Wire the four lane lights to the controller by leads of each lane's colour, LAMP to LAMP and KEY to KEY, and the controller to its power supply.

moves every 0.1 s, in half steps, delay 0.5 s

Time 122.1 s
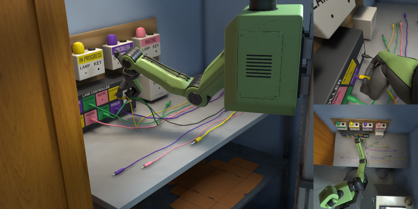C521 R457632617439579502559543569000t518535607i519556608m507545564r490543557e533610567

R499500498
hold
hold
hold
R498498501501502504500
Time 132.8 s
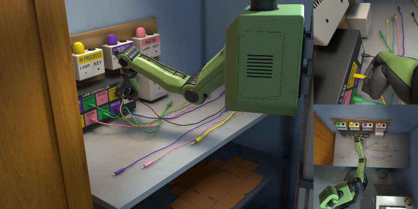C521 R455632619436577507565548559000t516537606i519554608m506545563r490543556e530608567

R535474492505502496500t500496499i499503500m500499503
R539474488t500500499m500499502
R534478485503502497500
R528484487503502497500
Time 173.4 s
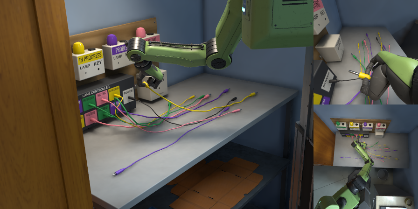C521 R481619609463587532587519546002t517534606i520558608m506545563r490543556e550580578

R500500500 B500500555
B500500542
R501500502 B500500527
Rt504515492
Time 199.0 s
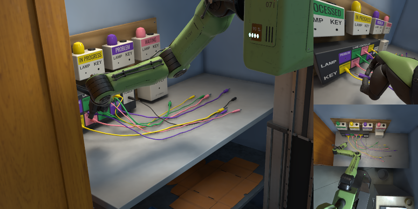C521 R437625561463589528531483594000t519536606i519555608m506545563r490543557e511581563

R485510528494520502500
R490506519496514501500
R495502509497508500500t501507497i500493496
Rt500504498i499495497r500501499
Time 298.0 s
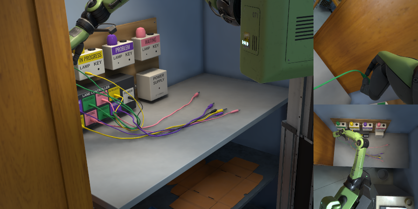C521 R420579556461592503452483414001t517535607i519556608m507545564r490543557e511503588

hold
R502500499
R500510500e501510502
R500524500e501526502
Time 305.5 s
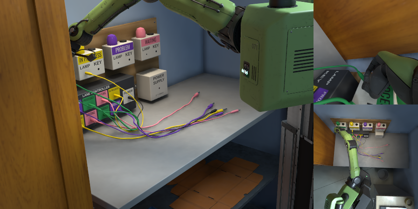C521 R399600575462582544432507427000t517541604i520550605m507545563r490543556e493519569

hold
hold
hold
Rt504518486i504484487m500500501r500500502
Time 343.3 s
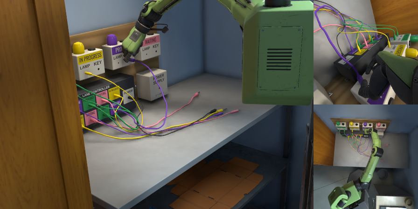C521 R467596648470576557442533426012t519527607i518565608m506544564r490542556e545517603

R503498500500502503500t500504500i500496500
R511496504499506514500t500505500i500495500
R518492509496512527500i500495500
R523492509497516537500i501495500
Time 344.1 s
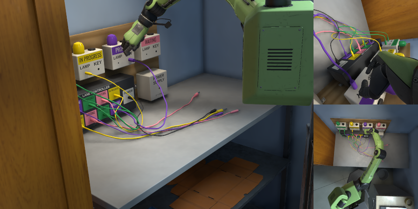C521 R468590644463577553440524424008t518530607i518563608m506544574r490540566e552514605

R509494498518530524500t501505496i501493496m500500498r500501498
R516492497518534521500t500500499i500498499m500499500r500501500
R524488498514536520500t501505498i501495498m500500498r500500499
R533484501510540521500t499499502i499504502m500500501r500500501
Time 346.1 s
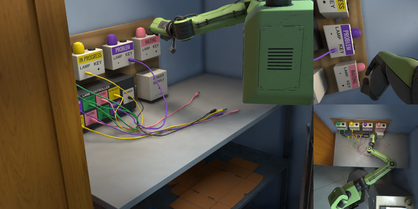C521 R500576650502550587417452529001t517535606i518559608m507544574r490540566e591549617

B500500482
B500500466
R504500502 B500500460
R504500502 B500500468
B500500485
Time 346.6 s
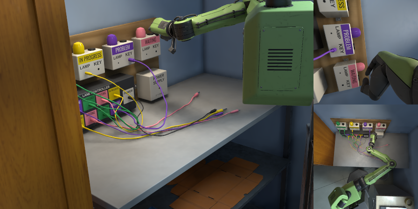C521 R500576650502549587417452529001t517535606i518559608m507544574r490540566e591548617

R495500497
hold
hold
R503498500
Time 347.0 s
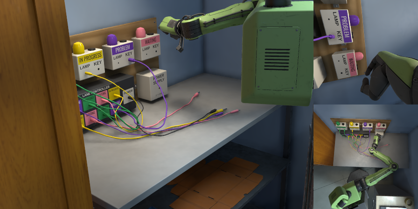C521 R510576655508549587419452535001t517535606i518559608m507544574r490540566e601548616

hold
hold
R500502497498502501500
R509518492492506509500
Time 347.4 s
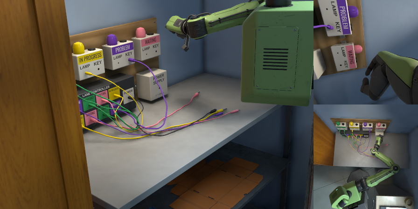C521 R517576658512549586421452538001t517535606i518559608m507544574r490540566e604548615

R518536487484512518500
R527550482479518525500
R530560477476524531500
R533568475473528536500
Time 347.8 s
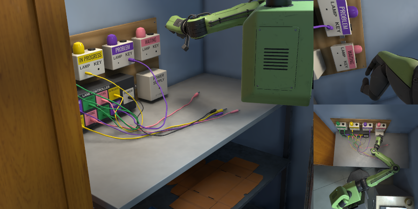C521 R518576658512549586421452538001t517535606i518559608m507544574r490540566e604548615

R537572472471530537500
R540576469471534537500
R541578468471536537500
R540580467474538537500
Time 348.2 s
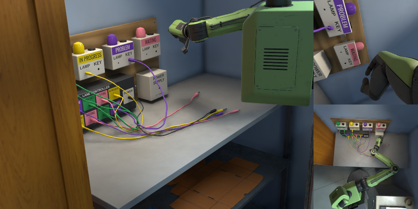C521 R520581656512557582428448546001t517535606i518559608m507544574r490540566e605555615

R540580467474540537500
R540582467474542535500
R541584468476544533500
R541582468479546531500
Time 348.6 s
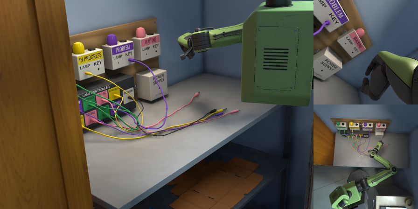C521 R528598649510577564459445572001t517535606i518559608m507544574r490540566e608568612

R540580467480546530500
R538578468483546527500
R535574470487544524500
R532566473490540519500
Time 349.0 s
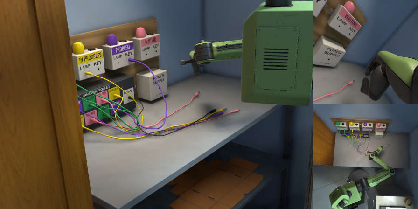C521 R536616641503589546497454589001t517535606i518559608m507544574r490540566e610583607

R528560474492536515500
R523550478493530511500
R517538483495524509500
R509520489
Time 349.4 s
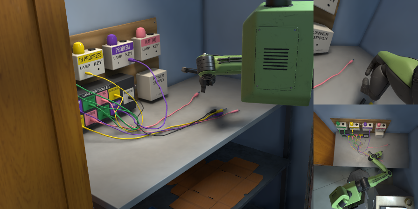C521 R545634634495594533536471589001t517535606i518559608m507544574r490540566e612596598

R503506495498504501500
hold
hold
hold
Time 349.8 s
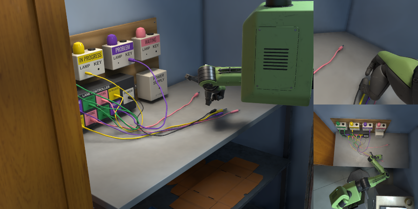C521 R550646629492595529559481578001t517535606i518559608m507544574r490540566e613605591

hold
R498520501497500503500
R498540501494500502500
R500540500494500502500
R500528500497498503500
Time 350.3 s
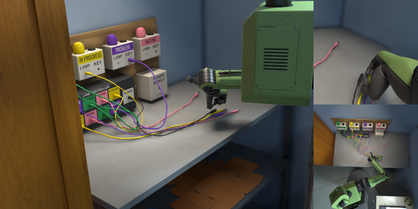C521 R552649627491596528566485573001t517535606i518559608m507544574r490540566e613607589

R497518503497498503500
R492512506
R485506513
R480504517498500501500
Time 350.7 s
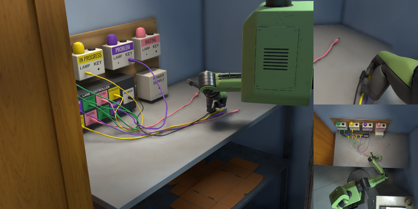C521 R552655627490596525566488574001t517535606i518559608m507544574r490540566e613608587

R480502520t501499501
R480502522m499500501
R480502522498500501500t502498501
R481502521
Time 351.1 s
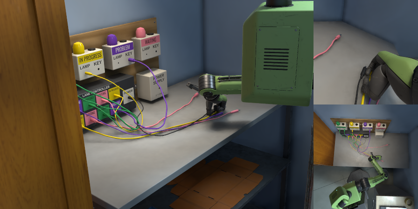C521 R551658628489597523566490575001t517536606i518559608m507544574r490540566e613610586

R481498521t502498501
R485492520
R493474511503502497500t502499501
R501454502506502495500t501500501
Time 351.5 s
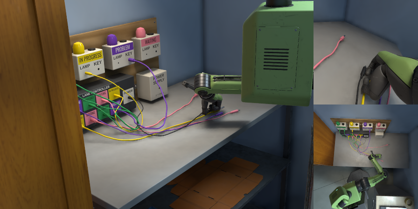C521 R547658631488597522566491575000t516536606i518559608m506544574r490540566e608611586

R502442499507500496500t500501500
R500446503507500496500t499501499
R498466504503502497500t499501499
hold
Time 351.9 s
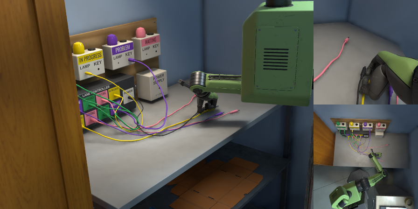C521 R543657635488597521566492575002t518534606i518559608m506544575r490540566e604612587

hold
hold
R502494496497488490500t499495500i499505500
R502490496493476480500t499487500i499513500
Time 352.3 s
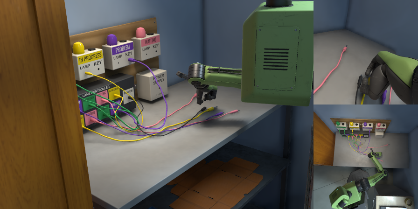C521 R543646636491596526566486574001t518535606i518559608m506544575r490540566e603609591

R502484493492466472500t497480503i497521502
R504482492490462469500t497482509i498519508
R505480491490458464500t497485509
R505480491488454461500t498492506i499507506
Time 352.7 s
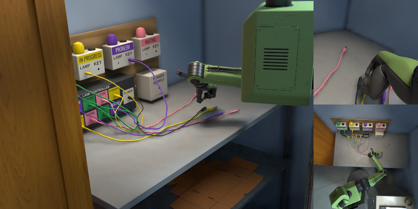C521 R543646636492596526566486574001t518535606i518559608m506544575r490540566e603609591

R504480489488452458500
R502478490488452458500
R502478490488452458500t501499500
R504478489490452457500
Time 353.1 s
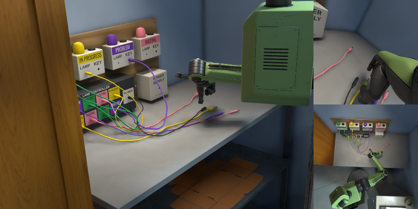C521 R544642634507598519541480589031t515515612i516580613m506544575r490540566e604607593

R505480491490454457500
R505484491490454457500
R504494492487454456500
R503508495487454456500
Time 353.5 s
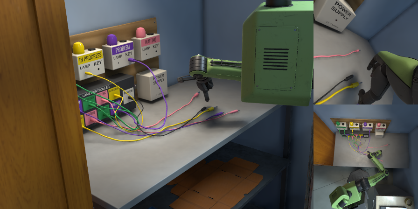C521 R546638632530594518502481598039t514510616i515585617m506544575r490540566e605604595

R503524497484456459500
R504536499483460462500
R506538500485464466500
R506536500488466471500
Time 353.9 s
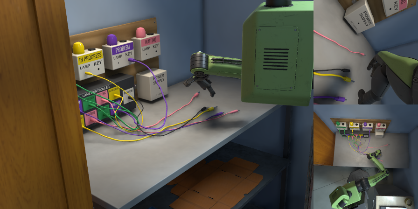C521 R548633630551582525464494593040t515509616i515585617m506544575r490540566e606602596

R504528499491472476500
R502522499493480482500
R502512499495488491500
R499504498
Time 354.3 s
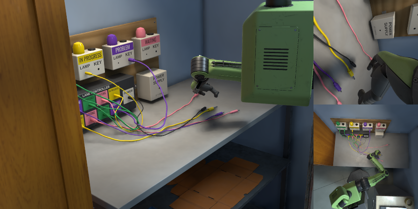C521 R549638630564568535439518577040t515509616i515585617m506544575r490540566e606605594

hold
hold
R506518498498502501500
R512534495497504503500
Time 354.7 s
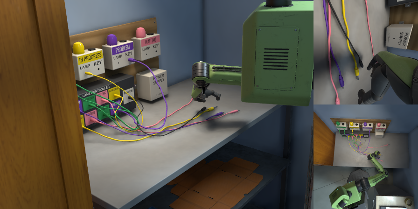C521 R550643631568560543430534563040t515509615i515585617m506544575r490540566e607607591

R510538497495504504500
R503530497495502504500
R498522501
R494514505
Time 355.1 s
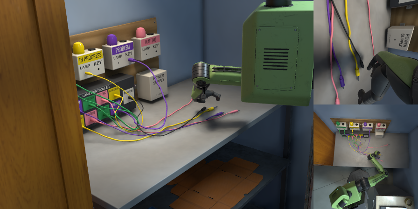C521 R550644631567560543430534562040t515509615i515585617m506544575r490540566e608607591

R489510512498502501500
R481510518497502500500
R480508522i501504501
R480510522i501506501
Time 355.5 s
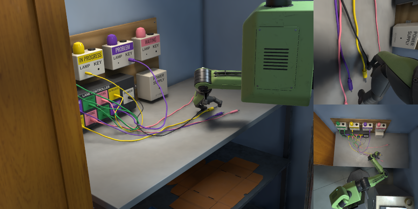C521 R552651630567563540430534563040t515509615i514584616m506544575r490540566e609609589

R482510523496500498500i501509501
R481508521i501512502
R486500517497500497500i501513502
R493488511499500496500i502513502
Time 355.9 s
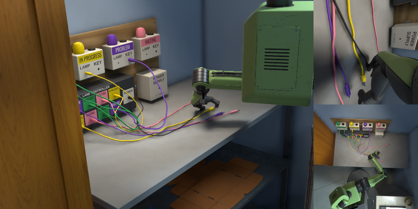C521 R549651632566564539430533563038t515509615i514580616m506544575r490540566e607610589

R500472503503498495500i502513501
R505460496505496493500
R506470495i499497499
Ri498493499
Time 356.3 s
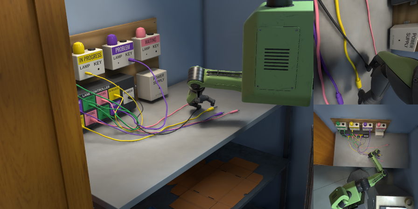C521 R545651636565565539430533563037t515509615i515578616m506544575r490540566e602611589

R500498500
hold
Ri500498500
R496496498t500503497i500495494
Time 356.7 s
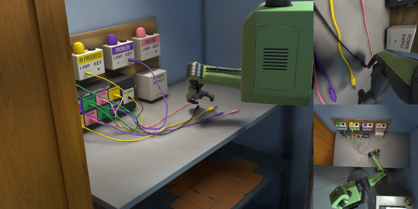C521 R544646637567562541430534563044t515509616i517592617m506544575r490540566e601610591

R475486495500492503500t502512491i502487491
R453474490499486508500t502512491
R439466486499482511500t502510494i502490496
R437464485501480510500t501506498i501494499
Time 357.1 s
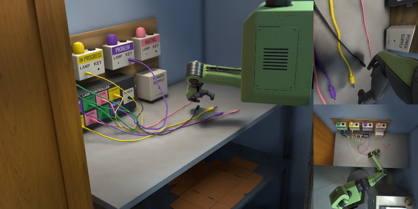C521 R545645636567562541430534563040t515509616i515585616m506544575r490540566e601609591

R444466487501482510500t500502500
R457472489501486507500i500497500
R476482494501492504500t500500499
Rt500501500i500499500m501500500
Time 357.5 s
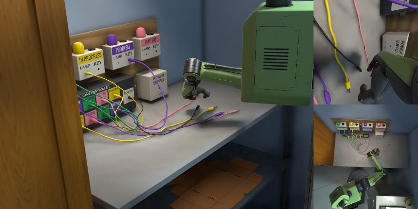C521 R540642635563563544426533559025t516518609i516574608m506544575r490540566e599610591

R500500500t500505498i501495498m501500498r500500499
Rt500503500i500499500m501500500r500500501
Rt500504499i500496499m500500499r500500499
Rt500500501i499502501m500500501r500500501
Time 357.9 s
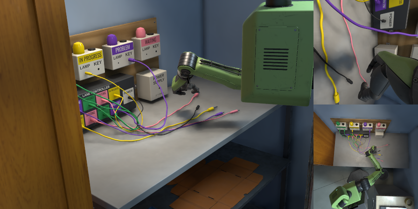C521 R528635633553567552417527549018t517523607i517569607m506544575r490540566e593613590

hold
R499502498
hold
hold
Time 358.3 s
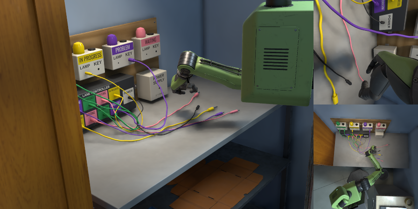C521 R527634633552568553416526548012t517527606i518565607m507544574r490540566e592613590

hold
B500500496
B500500483
R500500500 B500500465
R503500500 B500500448
R504500502 B500500438
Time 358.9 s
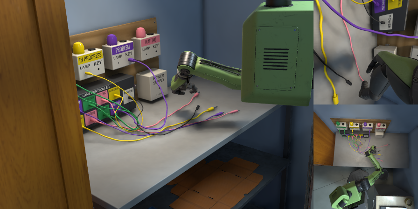C521 R527635633551568552416526548014t517526607i517567608m507544574r490540566e592613590

B500500434
B500500437
B500500445
B500500459
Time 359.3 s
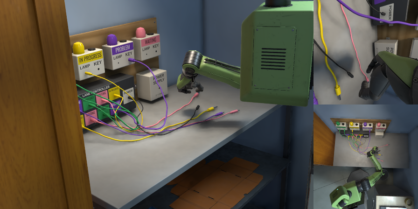C521 R536634636555568549420527553014t517526607i517567608m507544574r490540566e597613589

B500500476
R497498500
hold
hold
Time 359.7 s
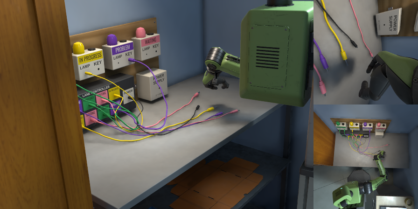C521 R566635643563568538431526568014t517526607i517567608m507544574r490540566e616613586

hold
R500500500
hold
hold
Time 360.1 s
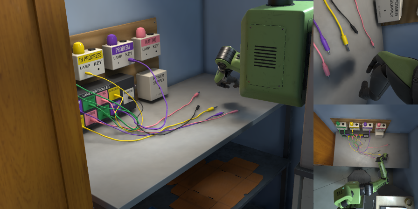C521 R576635644565568534436526572014t517526607i517567608m507544574r490540566e624613583

R474508501500492506500
R448518500499482511500
R429526499500476516500
R421528499503472519500
R418528498504472520500
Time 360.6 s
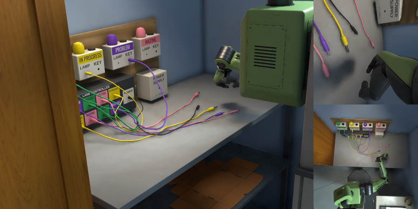C521 R575634644565568534435526572014t517526607i517567608m507544574r490540566e623613583

R415528498504472520500
R419528497505474519500
R426526496506478516500
R439520496504482515500
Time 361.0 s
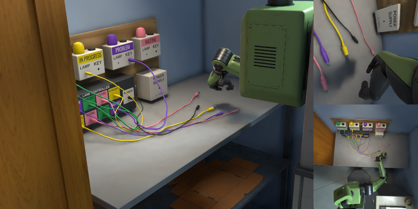C521 R565638644557572540427522564014t517526607i517567608m507544574r490540566e619616580

R452514496505486512500
R472508498504492507500
hold
hold
